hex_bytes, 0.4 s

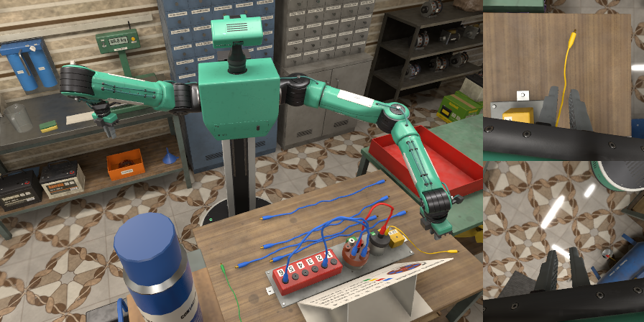R -659 888 1254, 0 100 -1, 91 0 -40, 17. L 679 989 715, 35 93 6, 17 0 -99, 16. Base. Camera 1128, -2 65 76, 100 3 0

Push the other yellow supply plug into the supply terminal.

800800800800800800D7C8E5826B25732BFA960DAC800800800
